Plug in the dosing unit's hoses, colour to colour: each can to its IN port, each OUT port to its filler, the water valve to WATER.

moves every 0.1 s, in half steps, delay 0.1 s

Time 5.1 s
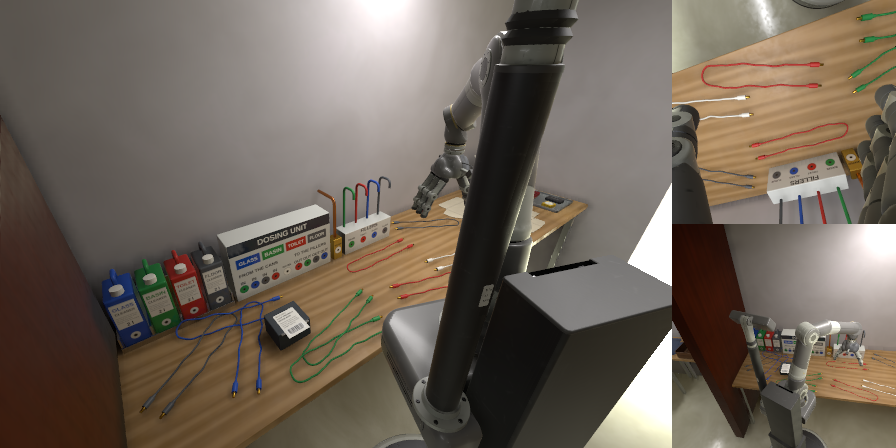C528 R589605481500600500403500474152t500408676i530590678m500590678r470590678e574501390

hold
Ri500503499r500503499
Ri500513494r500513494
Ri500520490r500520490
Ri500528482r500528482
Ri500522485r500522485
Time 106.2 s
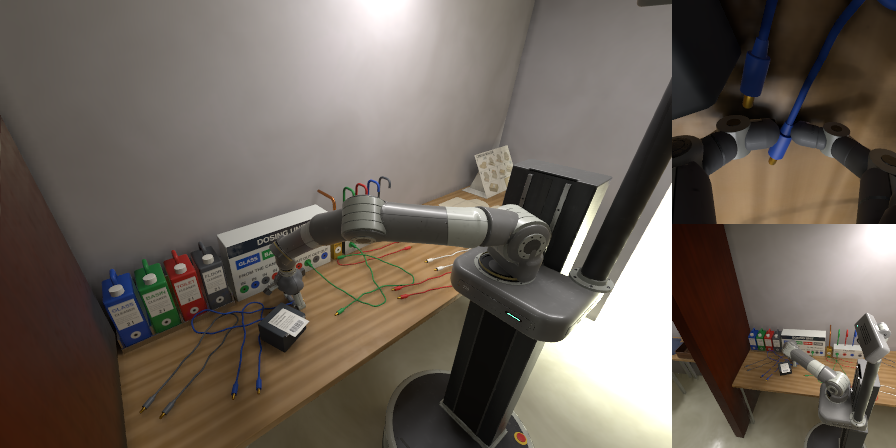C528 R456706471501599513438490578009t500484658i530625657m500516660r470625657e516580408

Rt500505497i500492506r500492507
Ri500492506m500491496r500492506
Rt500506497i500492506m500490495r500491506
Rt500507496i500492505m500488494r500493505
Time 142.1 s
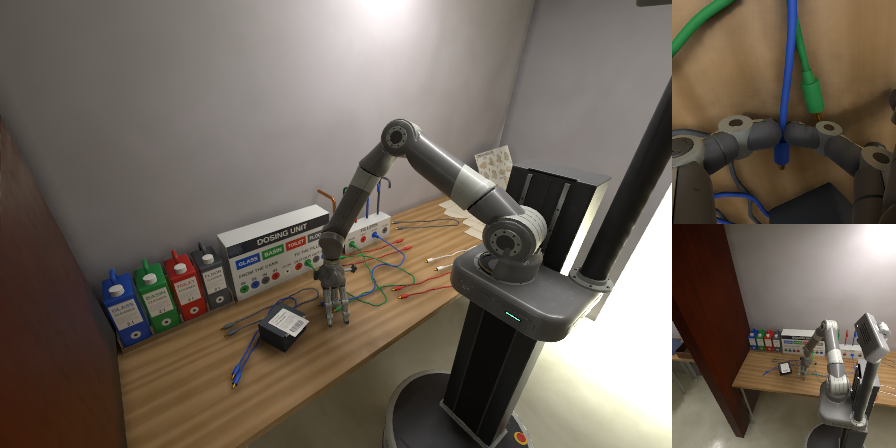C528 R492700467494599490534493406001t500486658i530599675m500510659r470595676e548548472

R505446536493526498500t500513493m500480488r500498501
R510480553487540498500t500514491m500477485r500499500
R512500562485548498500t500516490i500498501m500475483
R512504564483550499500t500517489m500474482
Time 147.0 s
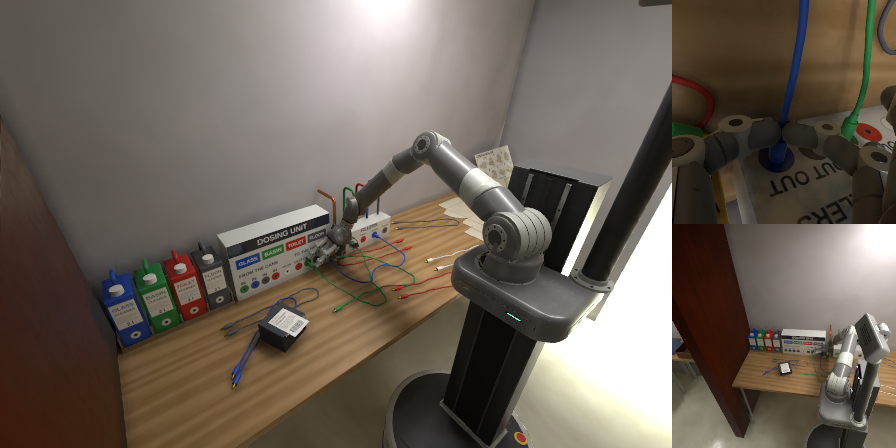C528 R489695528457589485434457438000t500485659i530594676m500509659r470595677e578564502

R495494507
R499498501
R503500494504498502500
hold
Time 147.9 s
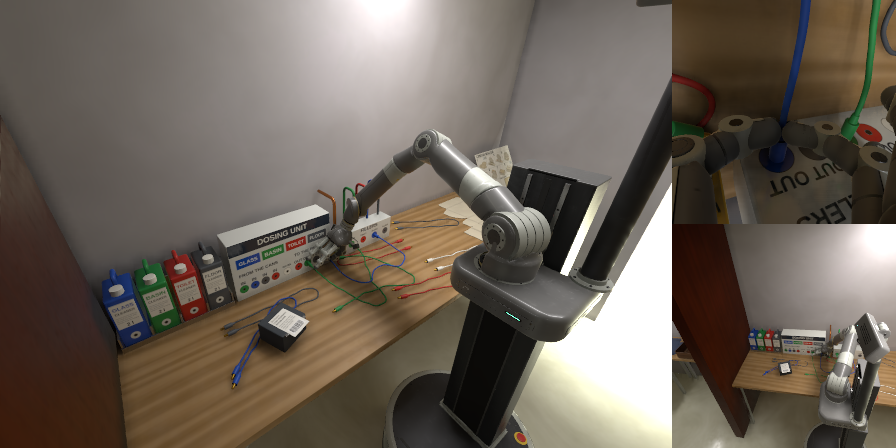C528 R489695528456589487434458437000t500485659i530596676m500509659r470596676e579563502

R502500496t500483499i500522485m500522501r500516490
R501496499t500484501i500515489m500519502r500513490
R508484500t500492500m500508501r500510492
R518468500t500498500m500502500e508468490
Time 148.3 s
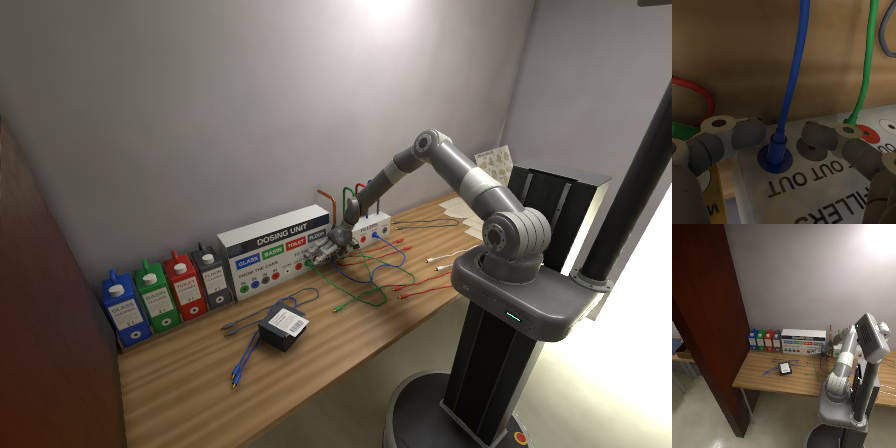C528 R489695528456589487435458437030t500473658i530620661m500525660r470616664e579563502

R526460496500500497500e500452479
R529458485502502493500i500502498e490440468
R536454465505504485500e473418443
R544450447510506478500e459402419
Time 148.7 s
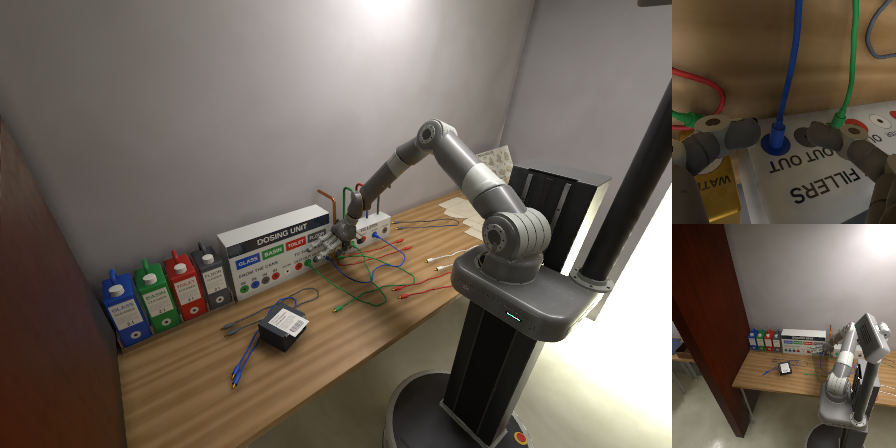C528 R494687527458590488433460437039t500468658i530623659m500530660r470624657e580553497

R549446435511510474500
R550446433510510469500
R543456446507508475500
R529470460505506482500
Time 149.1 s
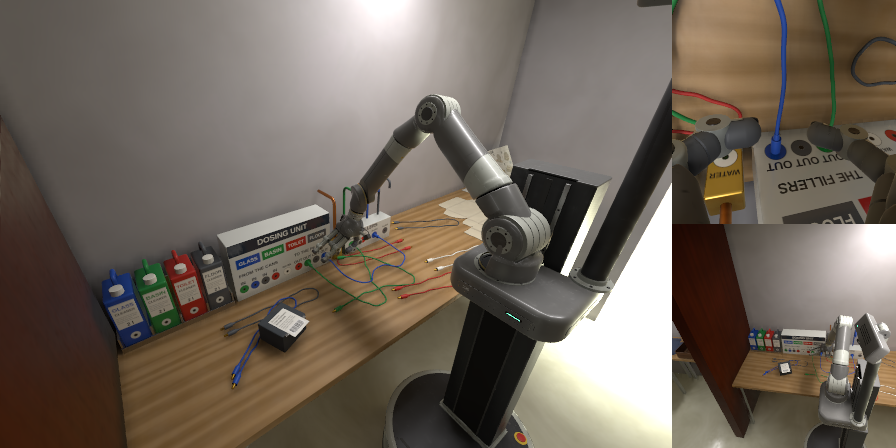C528 R505676514474597498424478439038t500468658i530623659m500530660r470624657e571531477

R515484481502504487500
hold
hold
hold
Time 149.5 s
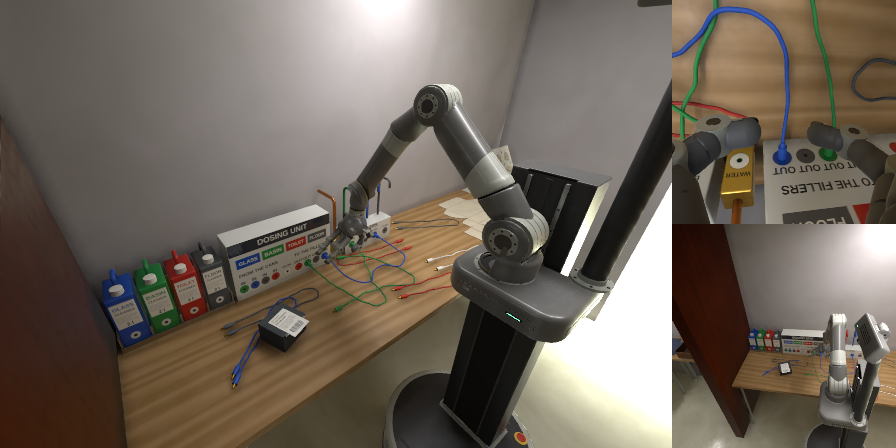C528 R510671509482598501420486441038t500468658i530623659m500530660r470624657e568526468

hold
B505500500
B514500500
B525500500
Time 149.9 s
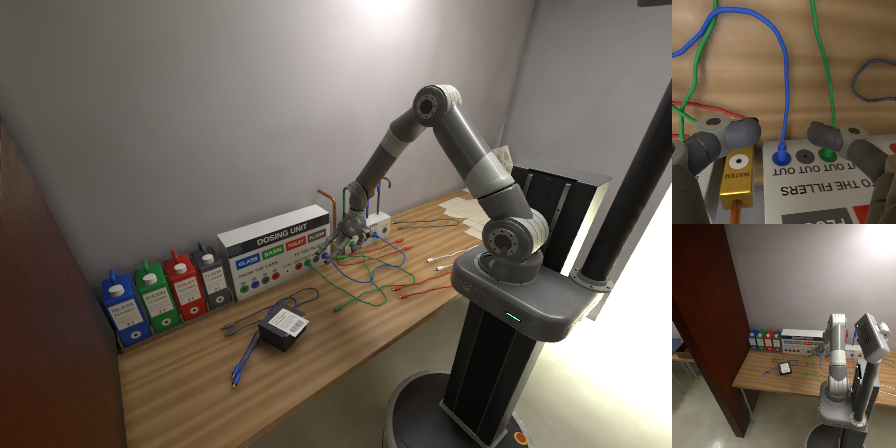C528 R509672508483598500420486441038t500468658i530623659m500530660r470624657e567526467

B535500500
B543500500
B550500500
B557500499
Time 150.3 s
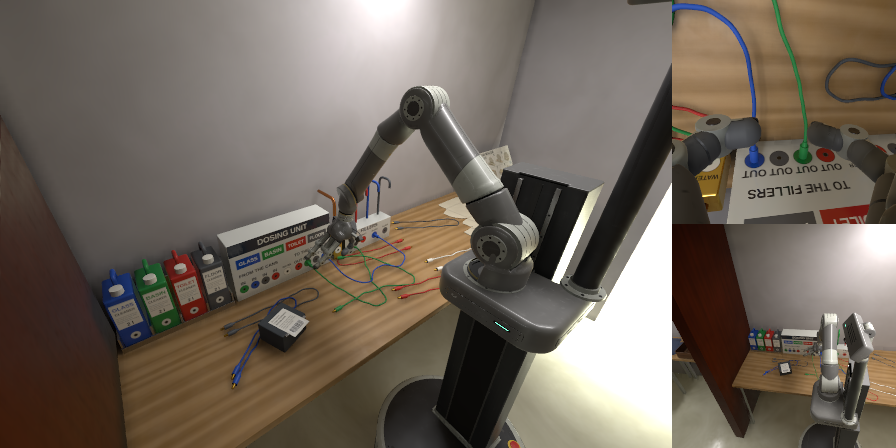C528 R497672500483598500420486441038t500468658i530623659m500530660r470624657e555526459

B562500499
B564500500
B565500500
B564500499
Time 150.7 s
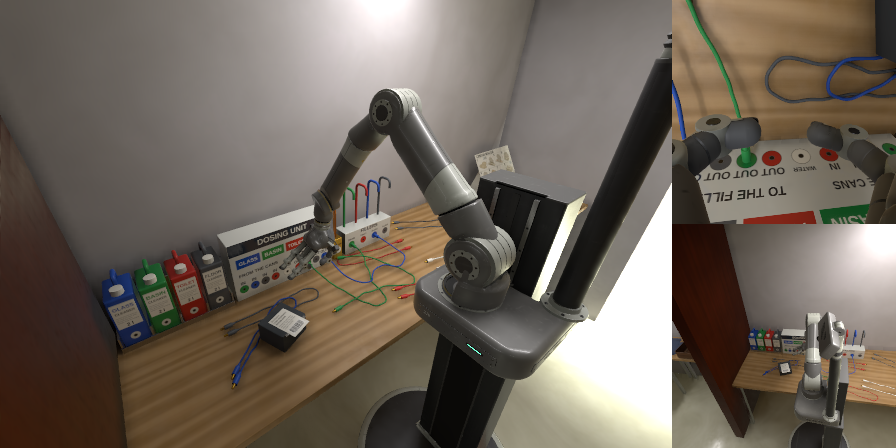C528 R475672484483599500420486441038t500468658i530623659m500530660r470624657e533526443

B562500499
B558500500
B552500500
B544500500
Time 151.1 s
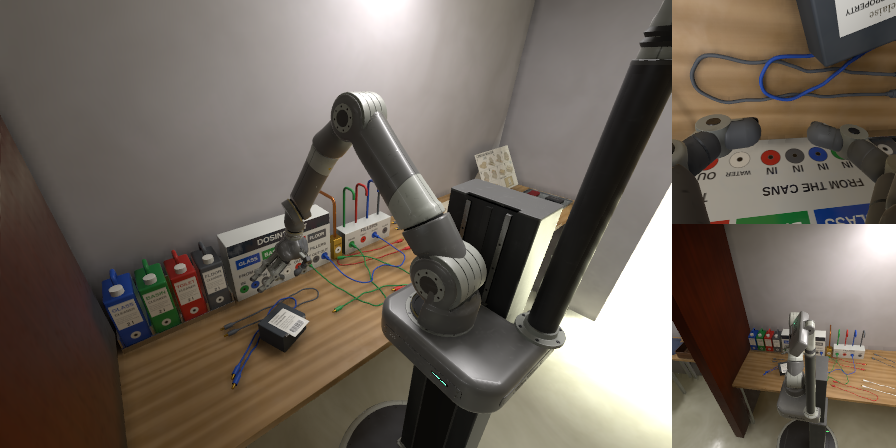C528 R455672470483599501420486441038t500468658i530623659m500530660r470624657e510526427

B535500500
B526500500
B516500500
R503500500
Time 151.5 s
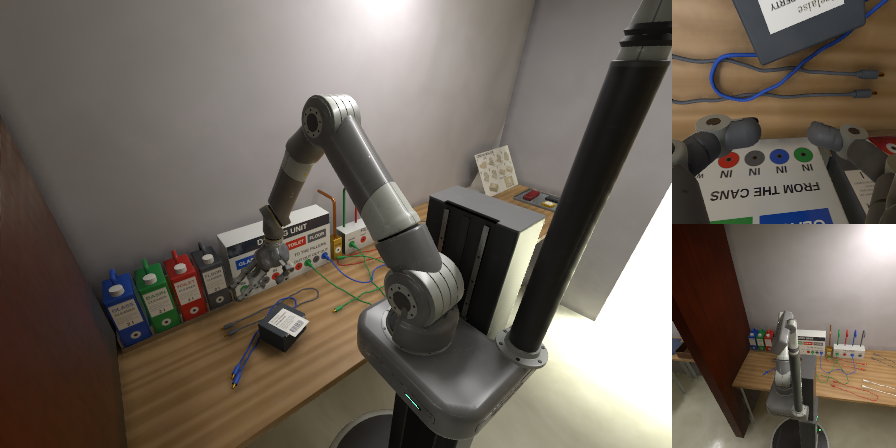C528 R439672459483599501420487441038t500468658i530623659m500530660r470624657e497526417

hold
hold
hold
hold
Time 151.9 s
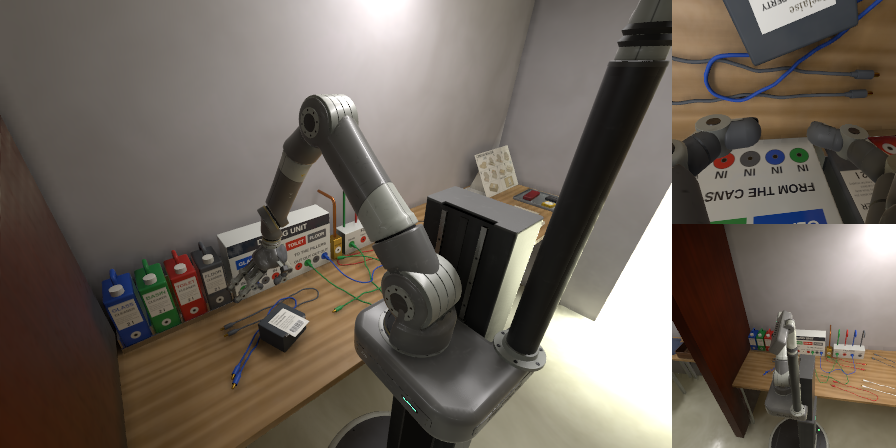C528 R439672458483599500420486441038t500468658i530623659m500530660r470624657e496526417

hold
R499500499500498500500
R490504492501486499500
R478508485503472497500
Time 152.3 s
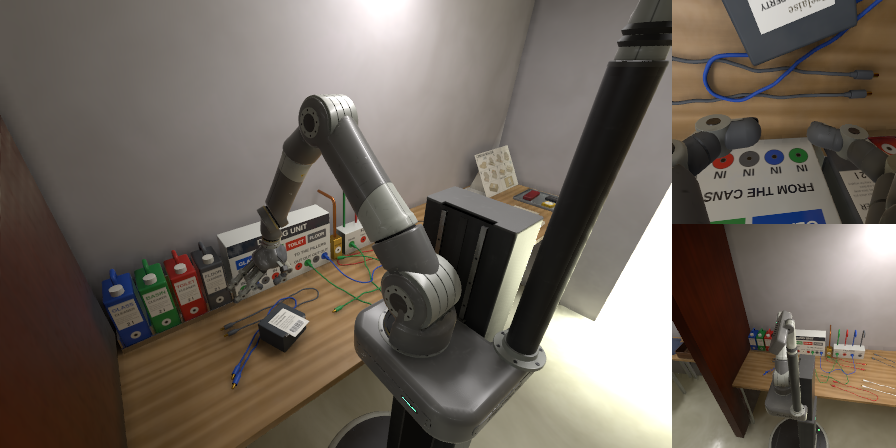C528 R438672458483599500420486441038t500468658i530623659m500530660r470624657e496526417

R467510476502458496500
R459514470503446494500
R452516465506438495500
R447518462507434496500
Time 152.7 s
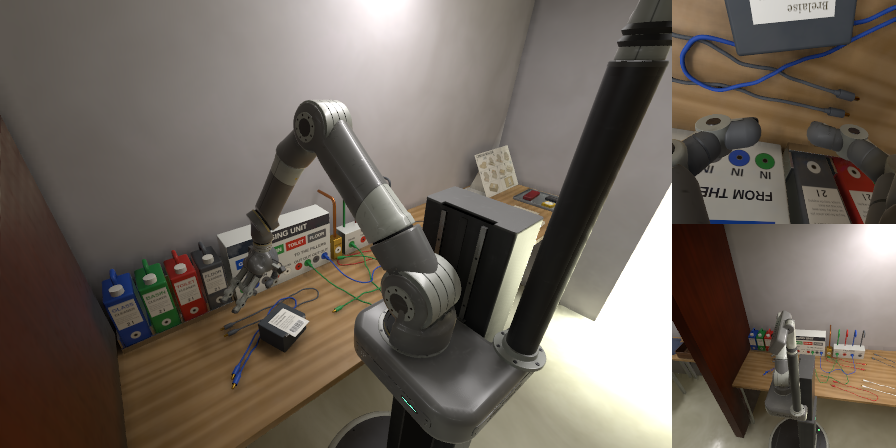C528 R432674453486599498442490419038t500468658i530623659m500530660r470624657e492529418

R448518463509432498500
R448516463509432498500
R450516462507432499500
R451522463508436500500
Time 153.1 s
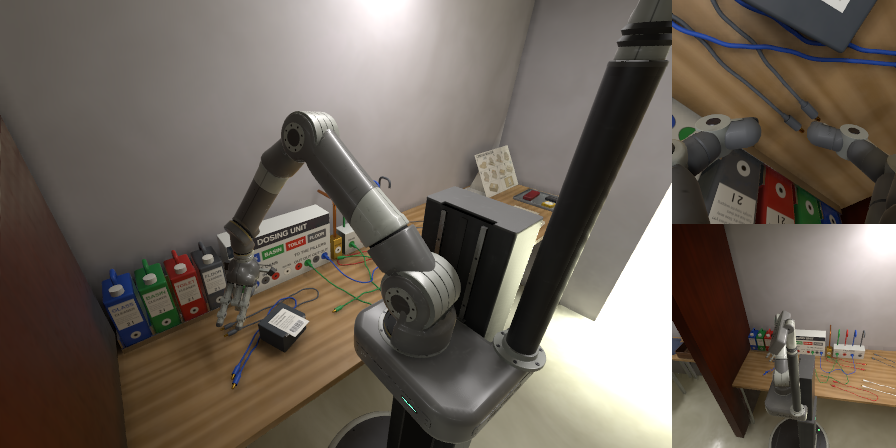C528 R420678444491600497491497400038t500468658i530623659m500530660r470624657e485535418

R462540473507448502500
R473556479504464502500
R485556489501482501500
R496542498
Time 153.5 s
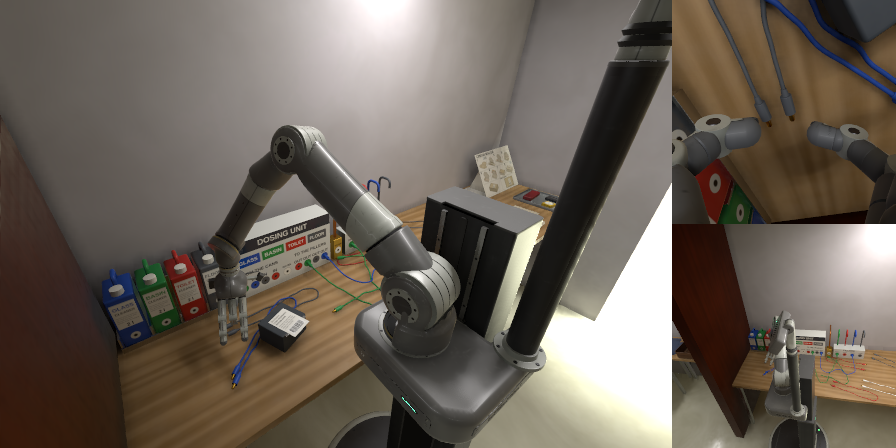C528 R412685438491600498529501404038t500468658i530623659m500530660r470624657e479543419

R501522501
hold
R501500499
hold
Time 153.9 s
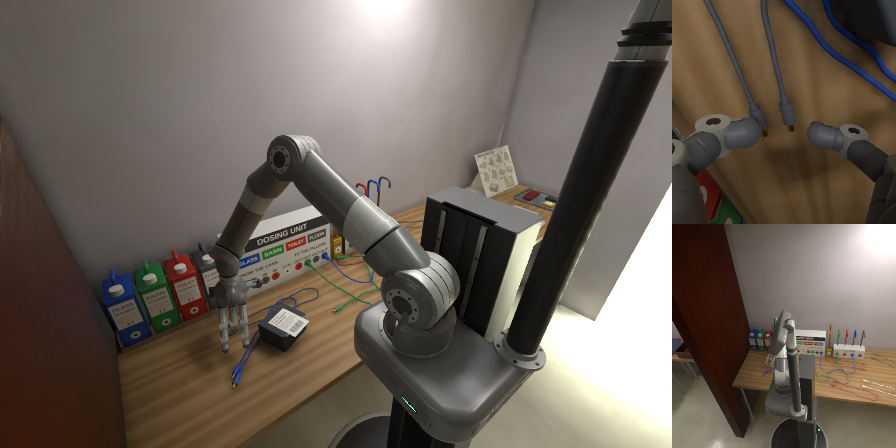C528 R411693438491600498534501406038t500468658i530623659m500530660r470624657e476547420

R500502500t500504500i500502498m500496500
R501518501501494499500t500505500m500495500
R503536500501488499500m500495500
R503544500500488500500t500504500m500495500
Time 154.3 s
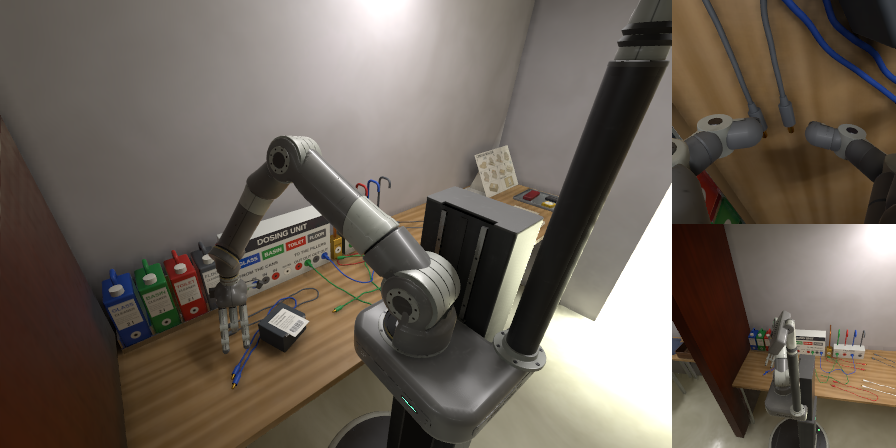C528 R411694438491600499535502407033t500471658i530622659m500527660r470624657e476548420

R503542500500490500500m500495500
R503536500t500503500m500495500
R500530500t500503500m500495500
R500516500t500504499m500495500
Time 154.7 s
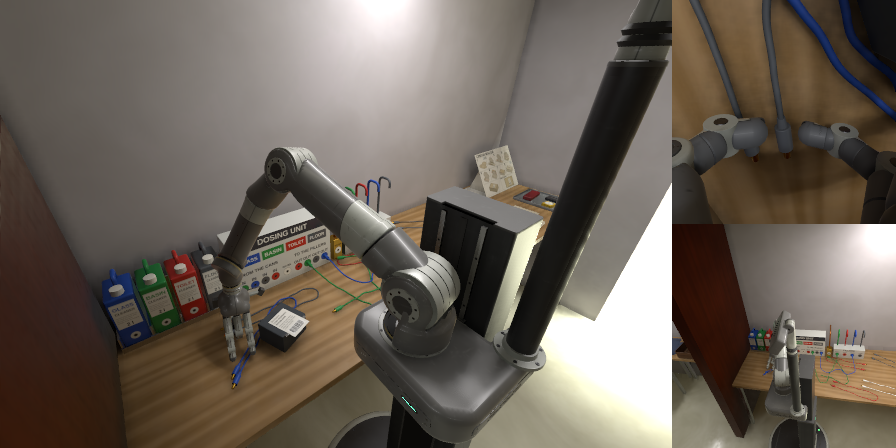C528 R412704438492600498542501409024t500474658i530622659m500522660r470624657e473555423

Rt500504500m500495500
R500502497500498500500t500503500m500495500
Rt500504500m500495500
Rt500504500m500495500
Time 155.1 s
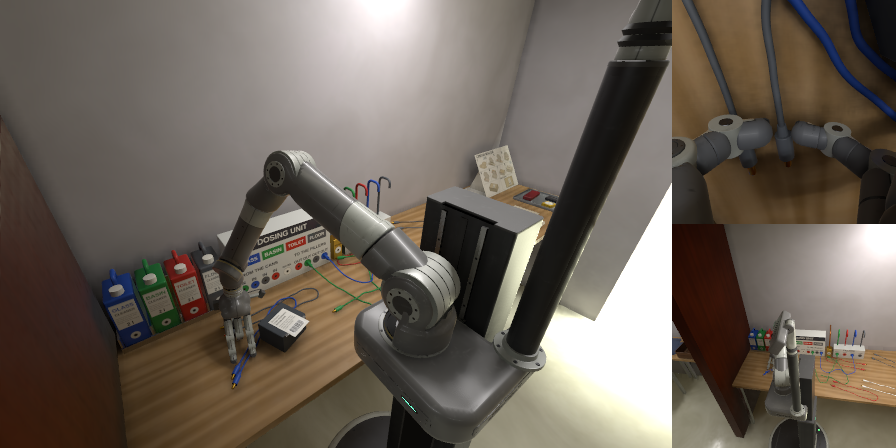C528 R412706438492600498542502409014t500478658i530622659m500516660r470624657e473556423

Rt500504500m500495500
Rt500504500m500495500
Rt500499500m500498500
Rt500505497i500501499m500492495r500497502
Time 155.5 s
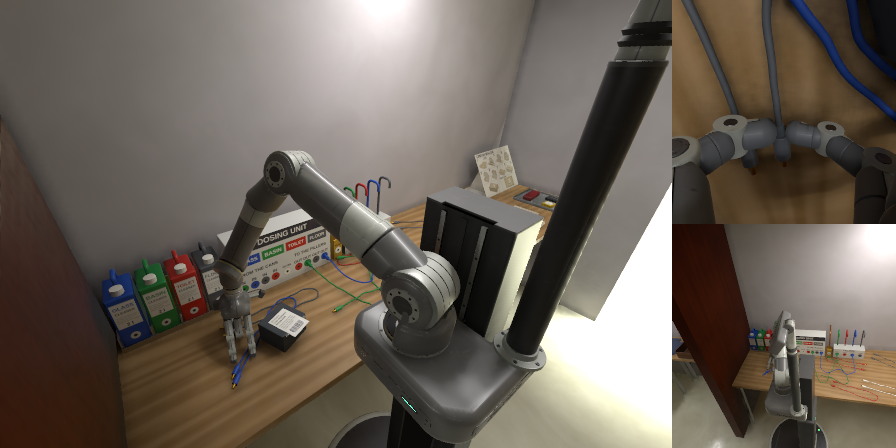C528 R411706438492600498543502410007t500482658i530622659m500511661r470624657e473556423

Rt500510494i500497502m500485490r500493506
Rt500514492i500493505m500479486r500493506
Ri500491507m500482489r500492506
Rt500512494i500491507r500492506
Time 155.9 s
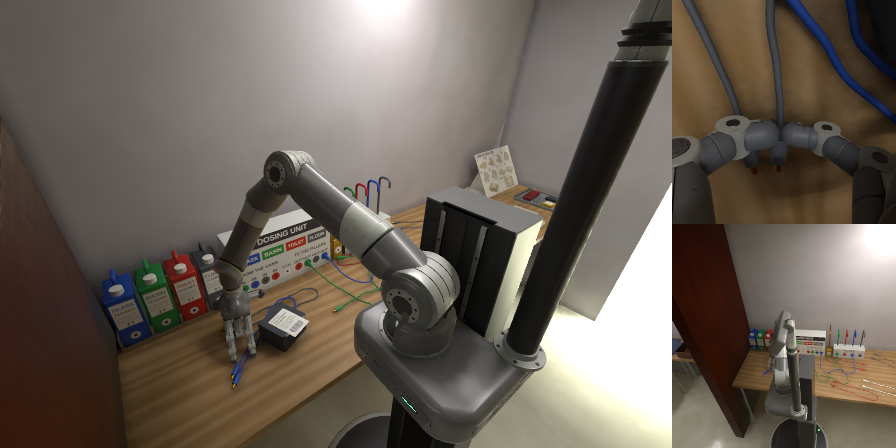C528 R412706437492600498543501410001t500484657i530620661m500508659r470619661e473556423

Ri500491507m500481488r500492506
Rt500513494r500492505
R498500504t500515492i500492506m500477485r500492505
R498480504t500517490m500475482r500492505
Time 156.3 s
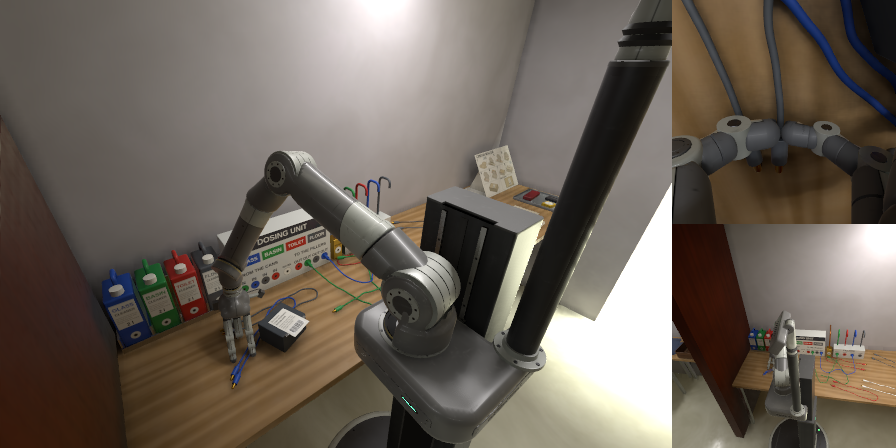C528 R412705437493600496543500410000t500485657i530616665m500508660r470611668e473557424

R498456504i500493505m500473481r500492505
R503434503503504503500t500516490m500475482r500492505
R507420505501508501500t500515491m500476484r500494503
R516416515500520500500
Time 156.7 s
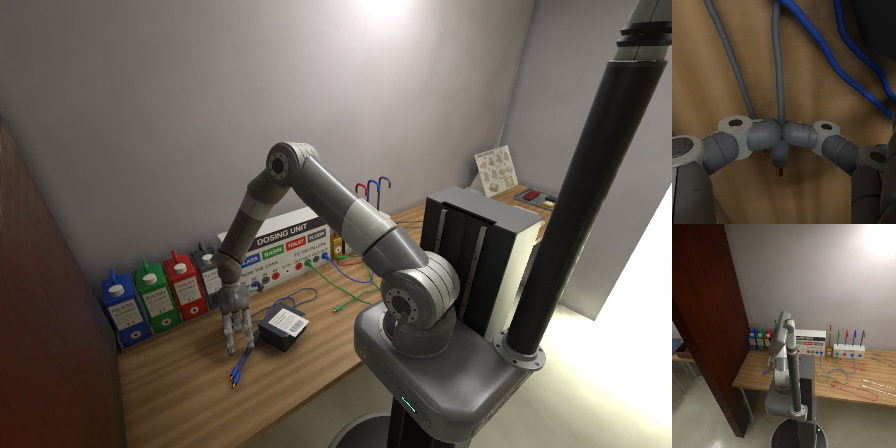C528 R412697438492600498541502409000t500485658i530607671m500508660r470602673e476550422

R527420527499532499500t500517489m500474481
R535426536496542498500t500518489m500473480r500497501
R538434539496546498500
R539438540497548500500
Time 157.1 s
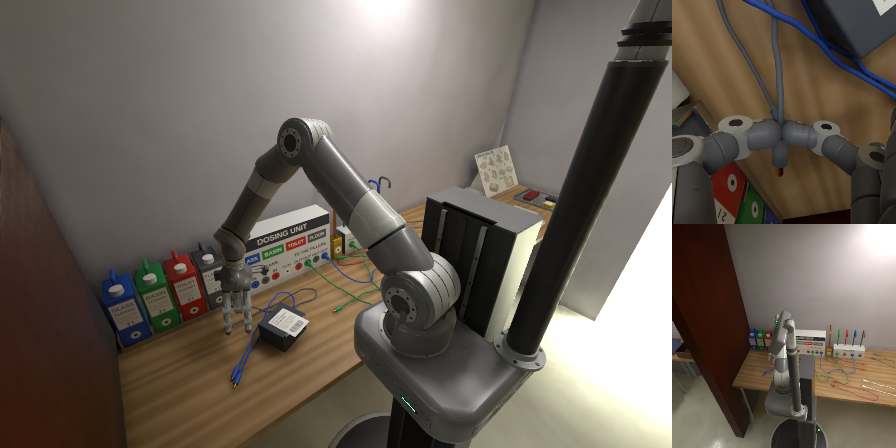C528 R417679443491600499520501402000t500485658i530606672m500508660r470597675e485536419

R539444540497548500500
R539464540496548498500
R540492542496548498500
R539526540496548501500
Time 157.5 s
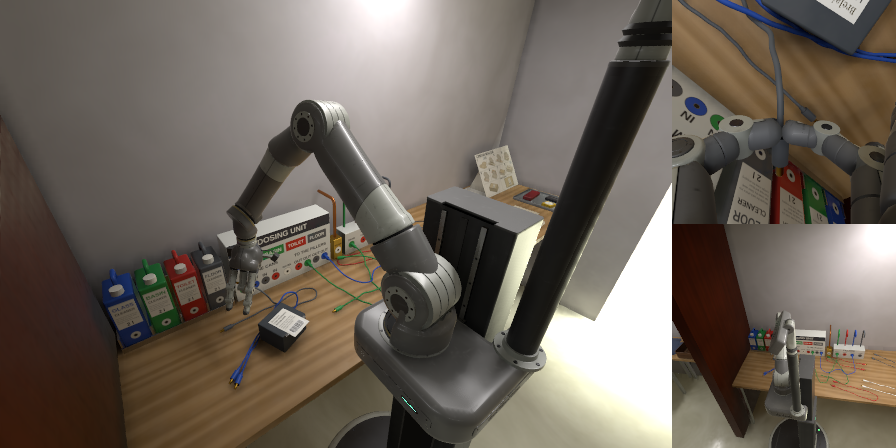C528 R426667452491600500482498402000t500486658i530606672m500508661r470595676e492528417

R539552540497548503500
R539568540499548501500
R539574540499548501500
R536574543499546501500
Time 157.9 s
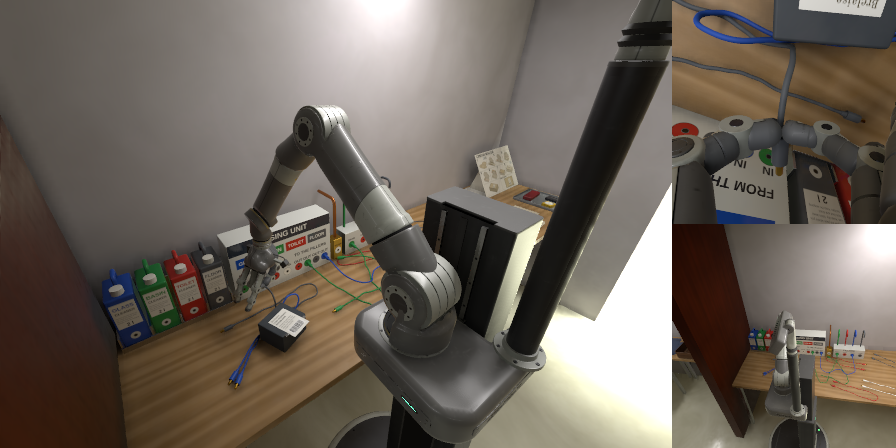C528 R435677462490599501447495415000t500486658i530606672m500508661r470595676e492533421

R530568545499540501500
R509558546500528503500
R488546546501516501500
R477532543e477546516
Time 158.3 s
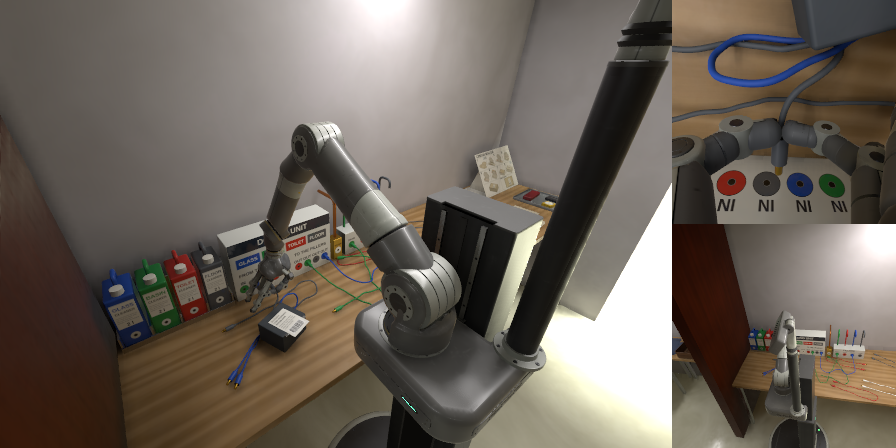C528 R440690470490599502425494434000t500486658i530606672m500508661r470595676e489543429

R477520534e482536510
R486510518501500501500e491518505
hold
hold
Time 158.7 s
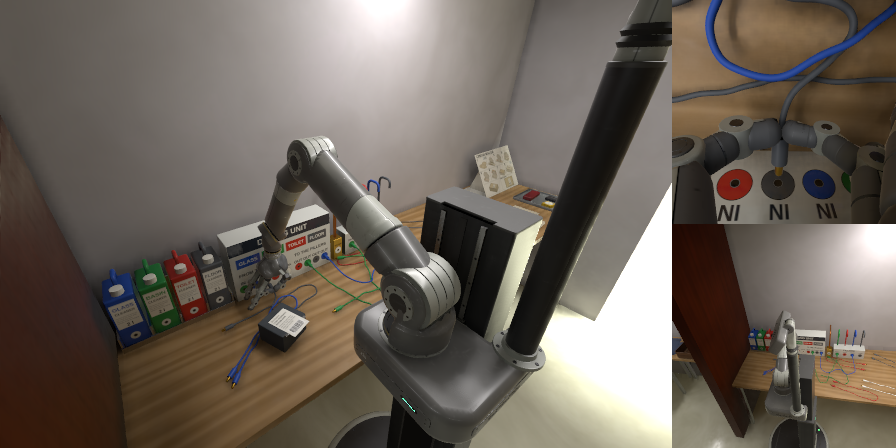C528 R436697479489599503422493438000t500486658i530606672m500508661r470595676e485551432

hold
R494498505497502497500
R488496511494504497500
R486498515496504498500
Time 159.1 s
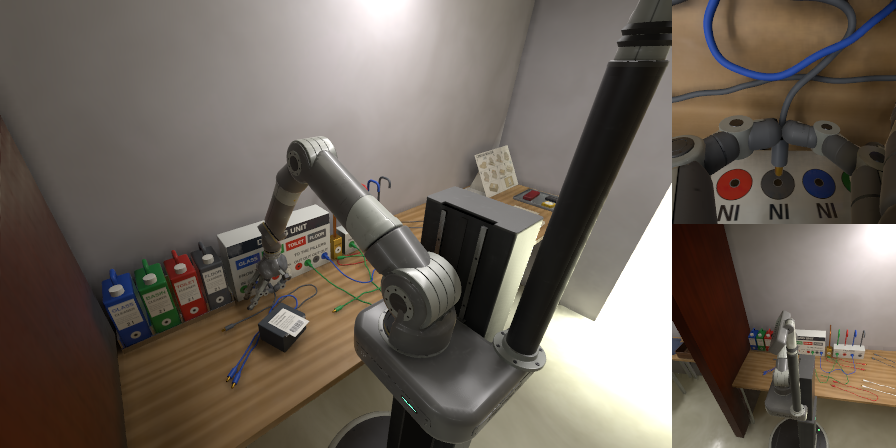C528 R435697479490599502421493439000t500486658i530606672m500508661r470595676e485551431

R489500515
R491502514499500499500
R491504511
R494502508
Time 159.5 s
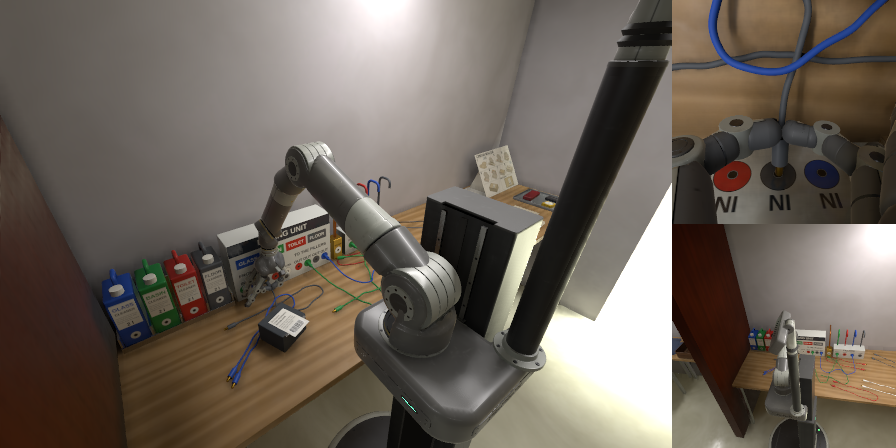C528 R433697482491600500420493440000t500486658i530606672m500508661r470595676e483555433

hold
hold
hold
R497496503503498503500
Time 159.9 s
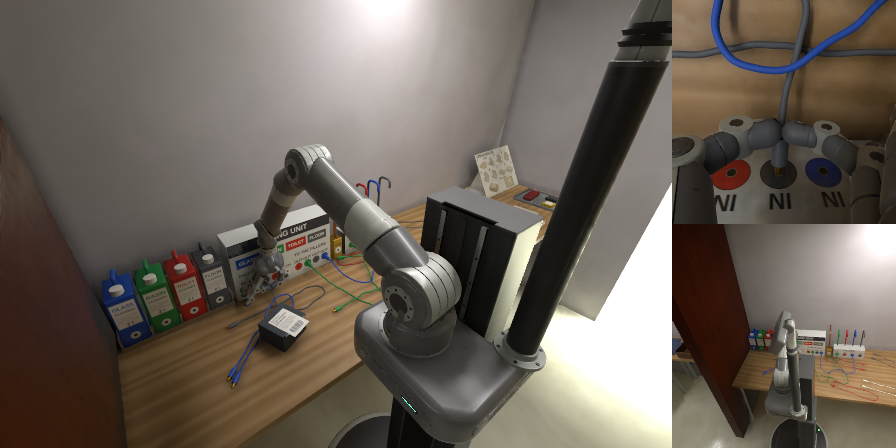C528 R432697483492600500420493440000t500486658i530606672m500508661r470595676e483556433

R497492503504496504500
R497490506506494503500
R494490505506494503500t500518488m500472479r500499500
R494488505506494503500
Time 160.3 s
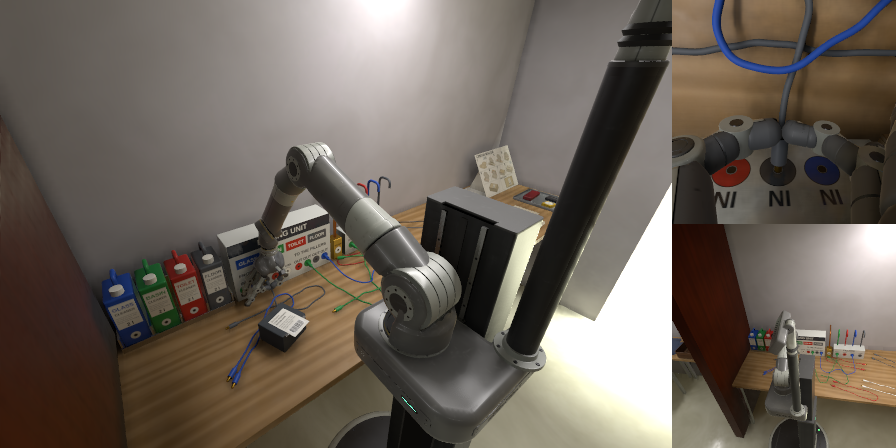C528 R432697483490599502422493438000t500486659i530606672m500508661r470595676e484555433

R493486507505494506500
R491486508505494506500
R491486511507494505500
R488488511506494503500
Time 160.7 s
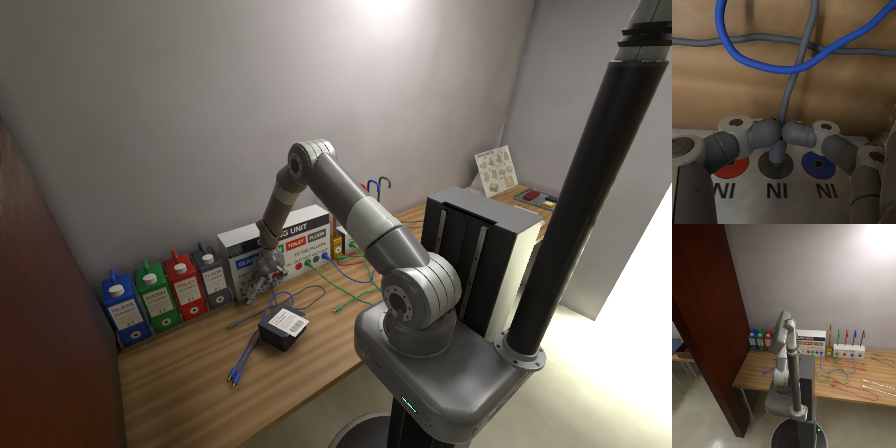C528 R432695484487599504424493435000t500485659i530606672m500508661r470594676e485553433

R485486516504494504500
R482484522505494506500
R479484524507494505500t500520486m500471478
R481486517
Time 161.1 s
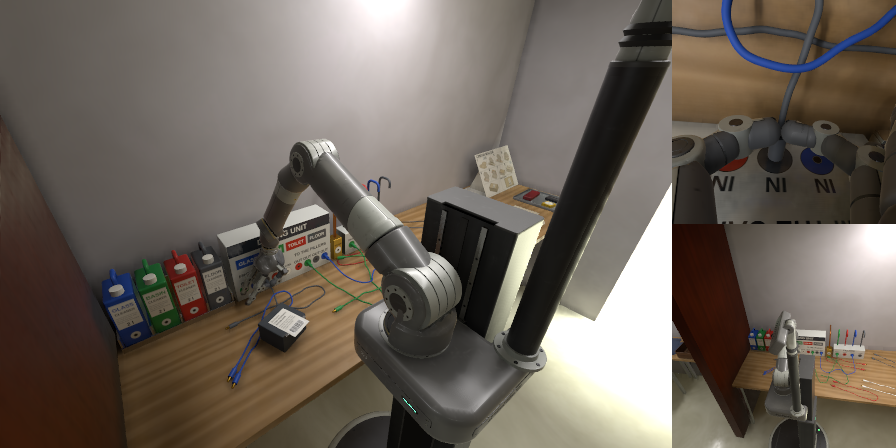C528 R431695485485599505427493433000t500485660i530606672m500508661r470594676e486553434

hold
hold
R487490512
R493494507
